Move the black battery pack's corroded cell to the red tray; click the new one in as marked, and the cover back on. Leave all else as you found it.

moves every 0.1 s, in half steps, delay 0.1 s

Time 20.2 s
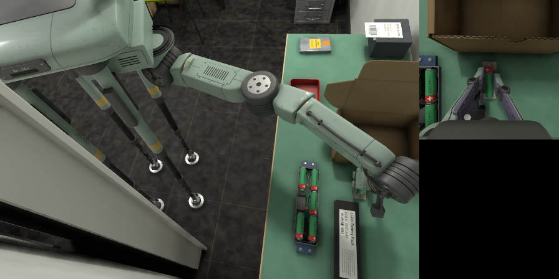C559 R577695320507594534598500479017e512645365

R491446497494524506500
R482448495489546512500e532458568
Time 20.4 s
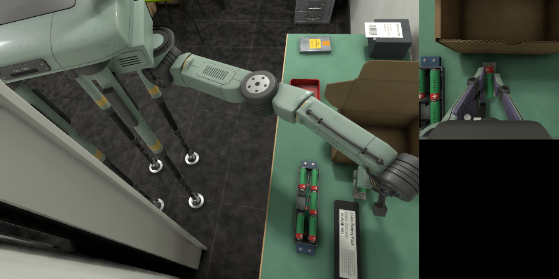C559 R577690319507594533597500478017e511643365

R473454494486568515500e538458589
R465466490485582517500e533470590
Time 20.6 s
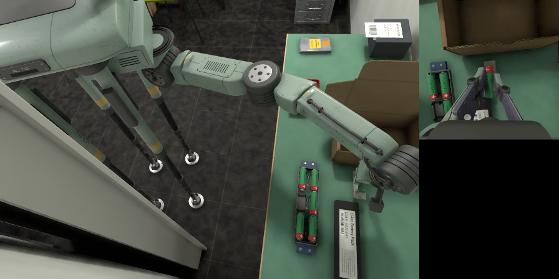C559 R574684319509596527590503456017e517637377

R463476489484588516500e530484581
R461482489483592514500e525492578
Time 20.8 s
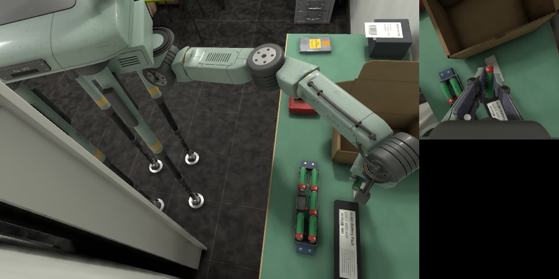C559 R572681318511597520577505437017e518636382

R461490489485592511500e521500567
R460492487485592507500e517506562
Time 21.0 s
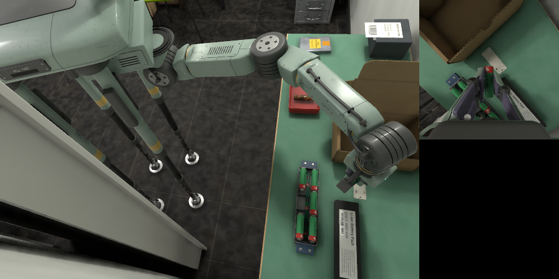C559 R567679316512599508544502410017e522635393

R460494487487594504500e514510552
R461496489488594502500e512514544
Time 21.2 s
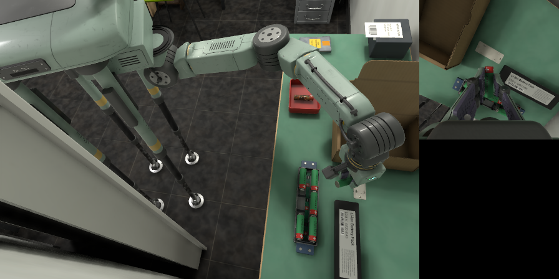C559 R562678315511599499511498401017e524636399

R461500489489592499500e511518541
R458502488491592497500e509522535
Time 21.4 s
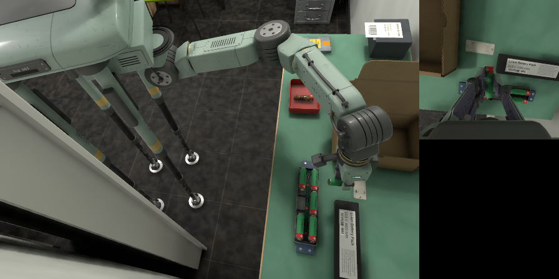C559 R559678314510599493484495401017e524636402

R458504486489594493500e508526533
R457506488489592493500e507528529
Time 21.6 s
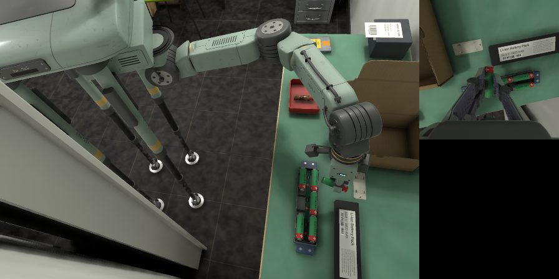C559 R555678313508599486452492413017e525639406

R457510488489592491500e506530527
R455514489486592490500e507536523
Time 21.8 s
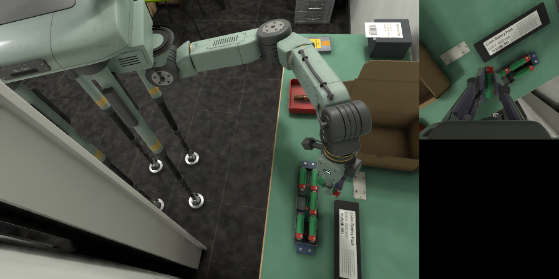C559 R550678311505598480426491434017e526642409

R452520488486592488500e506538519
R452524488488586487500
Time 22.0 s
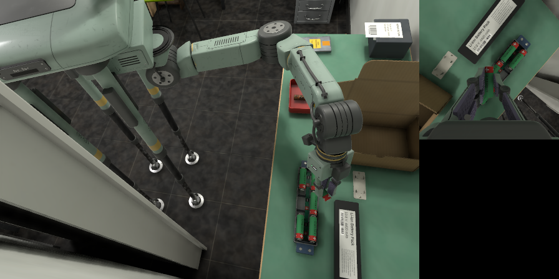C559 R544680310500596473404492472017e527647413

R457530488490570488500
R463532489491552492500
